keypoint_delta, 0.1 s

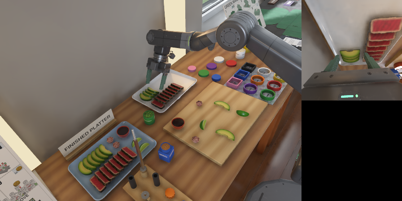R -60 644 835, -30 89 -34, 76 1 -65, 78. Base. Camera 693, -8 67 74, 99 12 0

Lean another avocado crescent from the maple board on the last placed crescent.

R519480482491496497513507509 B500500500
